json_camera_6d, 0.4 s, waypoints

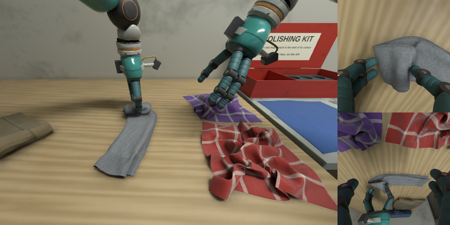R 99 -64 300, -50 73 47, 1 54 -84, 125, tips 0 -72 145, 12 70 147, -12 70 146. L -105 -35 405, -2 80 59, 32 57 -76, 56, tips 0 38 145, 12 -36 147, -12 -36 147. Base. Head 0 33. Camera 1054, 0 -84 -54
{"right": {"position": [0.099, -0.064, 0.300], "rotation": [0.864, 0.419, 0.280, 0.008, 0.544, -0.839], "gripper": 0.125, "thumb": [0.000, -0.072, 0.145], "index": [0.012, 0.070, 0.147], "middle": [-0.012, 0.070, 0.146]}, "left": {"position": [-0.105, -0.035, 0.405], "rotation": [0.949, -0.169, 0.268, 0.316, 0.570, -0.759], "gripper": 0.056, "thumb": [0.000, 0.038, 0.145], "index": [0.012, -0.036, 0.147], "middle": [-0.012, -0.036, 0.147]}, "base": [0.000, 0.000, 0.000], "head": [0.000, 0.576]}

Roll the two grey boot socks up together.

{"right": {"position": [0.099, -0.064, 0.300], "rotation": [0.864, 0.419, 0.280, 0.008, 0.544, -0.839], "gripper": 0.125, "thumb": [0.000, -0.072, 0.145], "index": [0.012, 0.070, 0.147], "middle": [-0.012, 0.071, 0.146]}, "left": {"position": [-0.109, -0.035, 0.412], "rotation": [0.936, -0.188, 0.298, 0.352, 0.463, -0.814], "gripper": 0.057, "thumb": [0.000, 0.038, 0.146], "index": [0.012, -0.036, 0.147], "middle": [-0.012, -0.036, 0.147]}, "base": [0.000, 0.000, 0.000], "head": [0.000, 0.576]}
